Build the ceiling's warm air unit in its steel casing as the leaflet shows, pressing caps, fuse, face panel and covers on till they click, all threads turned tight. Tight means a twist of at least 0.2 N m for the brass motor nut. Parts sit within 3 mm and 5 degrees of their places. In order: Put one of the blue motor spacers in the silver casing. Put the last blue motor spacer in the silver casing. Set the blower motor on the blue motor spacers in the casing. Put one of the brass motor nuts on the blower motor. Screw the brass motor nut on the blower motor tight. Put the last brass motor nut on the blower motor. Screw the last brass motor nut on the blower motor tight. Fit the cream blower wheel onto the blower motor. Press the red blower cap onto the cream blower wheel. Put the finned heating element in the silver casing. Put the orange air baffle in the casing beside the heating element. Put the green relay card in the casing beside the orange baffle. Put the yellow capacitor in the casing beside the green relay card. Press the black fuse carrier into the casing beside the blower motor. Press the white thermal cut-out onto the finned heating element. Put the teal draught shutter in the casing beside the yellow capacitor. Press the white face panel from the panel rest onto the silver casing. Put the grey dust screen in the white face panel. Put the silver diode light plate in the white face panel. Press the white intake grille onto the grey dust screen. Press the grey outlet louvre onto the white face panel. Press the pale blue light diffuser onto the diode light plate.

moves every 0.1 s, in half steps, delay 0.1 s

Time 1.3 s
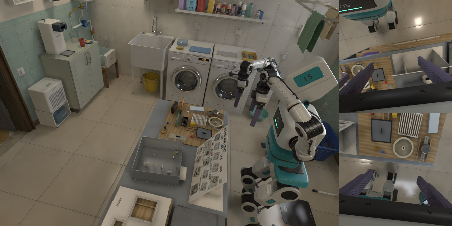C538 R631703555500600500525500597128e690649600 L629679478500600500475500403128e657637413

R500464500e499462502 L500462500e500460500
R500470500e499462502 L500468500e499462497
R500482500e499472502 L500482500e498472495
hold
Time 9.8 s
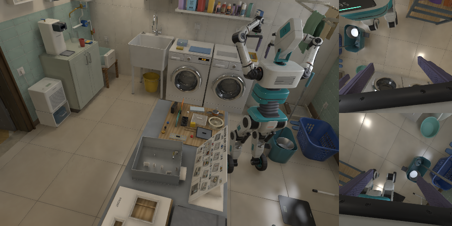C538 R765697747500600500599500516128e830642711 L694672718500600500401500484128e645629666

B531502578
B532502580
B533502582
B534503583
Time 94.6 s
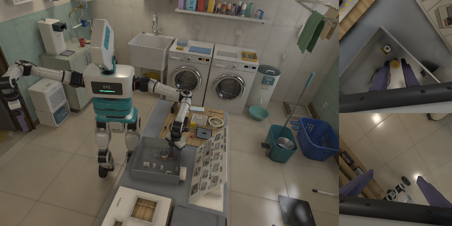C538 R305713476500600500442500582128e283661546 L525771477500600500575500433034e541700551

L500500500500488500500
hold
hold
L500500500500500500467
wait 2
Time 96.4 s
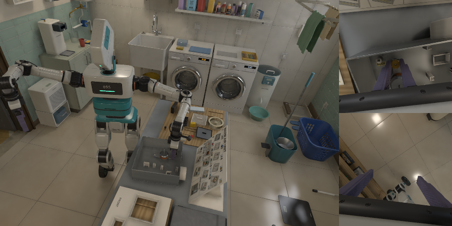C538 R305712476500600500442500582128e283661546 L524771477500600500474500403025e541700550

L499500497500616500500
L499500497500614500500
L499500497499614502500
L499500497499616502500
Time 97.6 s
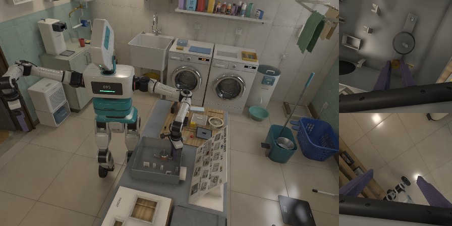C538 R305713476500600500442500582128e283661546 L525771477500600500474500597025e541700551

L498500499500616500500
L498500499500614500500
L498500499500614500500e501490498
L498500499500614500500
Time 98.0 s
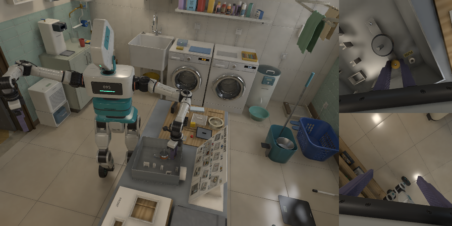C538 R305713476500600500442500582128e283661546 L525771477500600500557500582025e541700550

L498500499500616500500
L498500499500604500500
L498500499500580500500
L500500500500550500500
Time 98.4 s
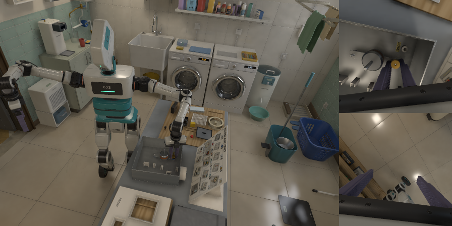C538 R305712476500600500442500582128e283661546 L525771477500600500599500516025e541699550

L500500500500522500500
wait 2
L500500500500500500510
L500500500500500500509
hold
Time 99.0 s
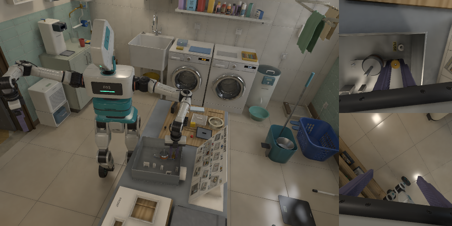C538 R305713476500600500442500582128e283661546 L525771477500600500600500500025e541699550

hold
hold
hold
L500500500500496500500
L500500500500470500500
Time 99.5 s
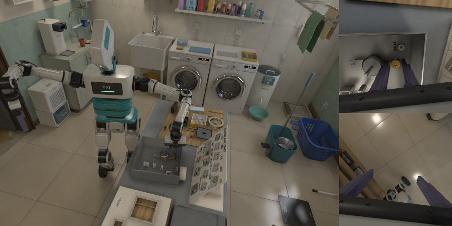C538 R305713476500600500442500582128e283661546 L524771477500600500600500500034e541699550

L500500500500440500500
L500500500500414500500
L500500500500398500500
L500500500500390500500
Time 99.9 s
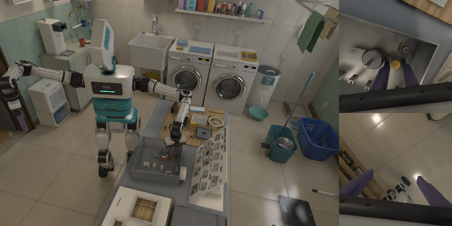C538 R305713476500600500442500582128e283661546 L524771477500600500587500549034e541699550

L500500500500386500500
L500500500500386500500
L500500500500386500500
L498500499500386500500e500494500
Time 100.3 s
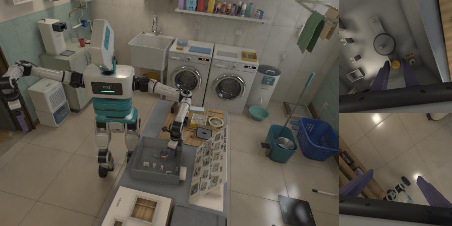C538 R305713476500600500442500582128e283661546 L525771477500600500530500595034e541700550

L498500499500388500500
L500500500500388500500
L502502501500386500500
L500500500500386500500
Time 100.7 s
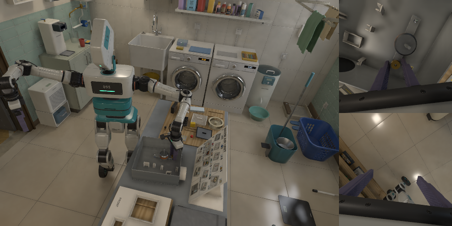C538 R305713476500600500442500582128e283661546 L524772477500600500439500579034e541700550

L500500500500388500500
L500500500500388500500
L500500500500386500500
L500500500500386500500
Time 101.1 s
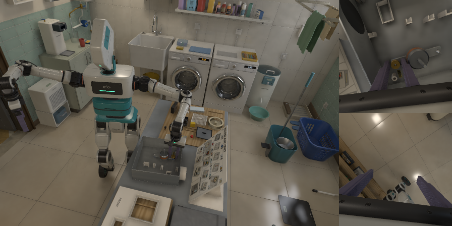C538 R305713476500600500442500582128e283661546 L524772477500600500401500516034e541700550

L500500500500388500500
L500500500500388500500e502492501
L500500500500386500500
L500498500500386500500
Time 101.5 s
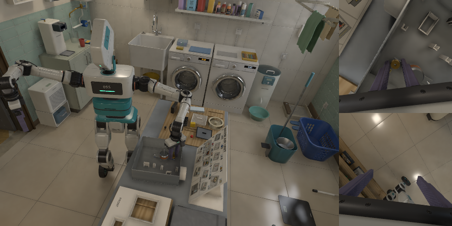C538 R305713476500600500442500582128e283661546 L524772477499600500423499436034e541700550

L499500502501386498500
L500500500501388498500
L501500498500392500500
L500500500500410500500
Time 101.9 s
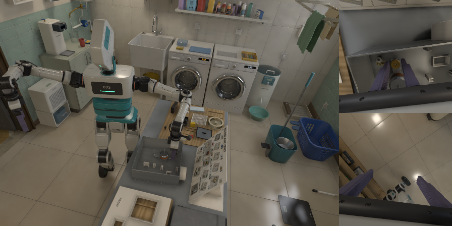C538 R305713476500600500442500582128e283661546 L524771477500600500509500400034e541700550

L500502500500434500500
L500500500500464500500
hold
hold
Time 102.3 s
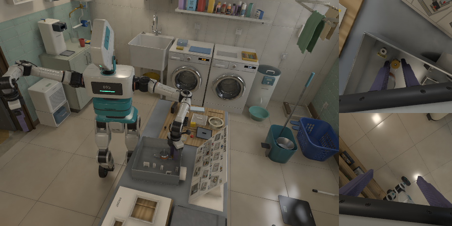C538 R305713476500600500442500582128e283661546 L524772477500600500548500412034e541700550

L500500500500500500466
hold
hold
hold
hold
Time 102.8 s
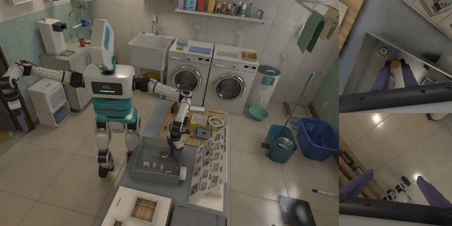C538 R305713476500600500442500582128e283661546 L524772477500600500549500413025e541700550

hold
L500500500500504500500
L500500500500528500500
L500500500500556500500
L500500500500578500500
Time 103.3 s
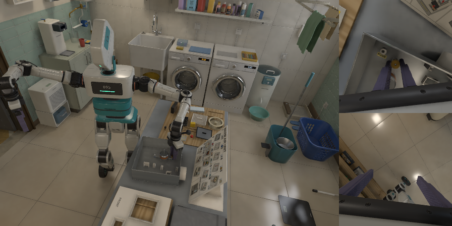C538 R305713476500600500442500582128e283661546 L524772477500600500541500409025e541700550

L500500500500590500500
L500500500500596500500
L500500500500600500500e500496500
L498500499500600500500
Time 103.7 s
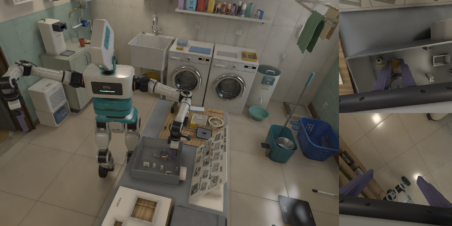C538 R305713476500600500442500582128e283661546 L524772477500600500468500405025e541700551

L498500499500594500500
L498500499500570500500
L498500499500546500500
L498500499500536500500
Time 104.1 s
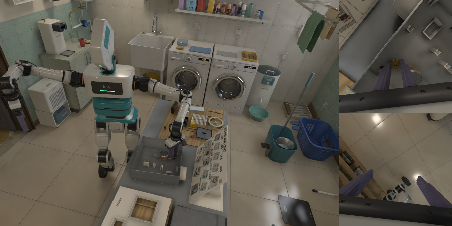C538 R305713476500600500442500582128e283661546 L524772477500600500422500437025e541700551

L498500499500534500500
L498500499500532500500
L498500499500536500500
L498500499500560500500
